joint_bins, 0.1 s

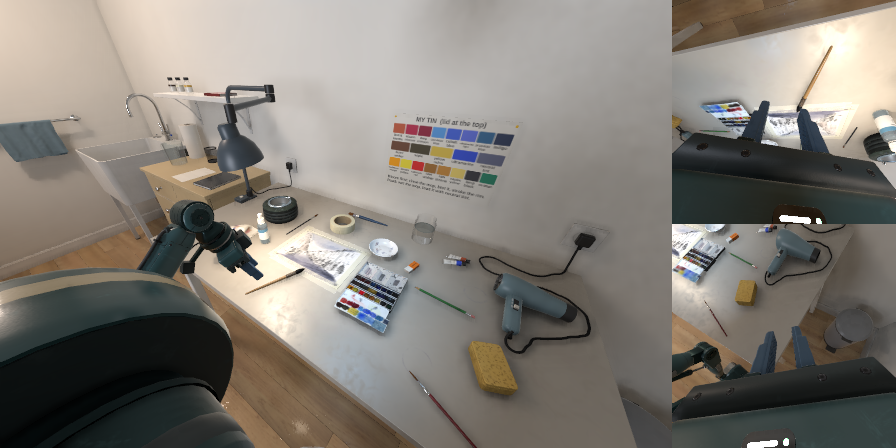R joints 1 39 38 127 78 -102 152, 384 -365 243, 57 42 -70, 65 -76 8, 23. L joints -16 42 44 118 65 -103 153, 332 470 145, 38 -17 -91, 40 92 0, 40. Torso joints 368. Base. Head 35 33. Camera 102 51 566, 69 48 -55, 57 -82 0

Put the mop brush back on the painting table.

128 128 128 128 128 128 128 53 128 128 128 128 128 128 128 94 128 128 128 128 128 128
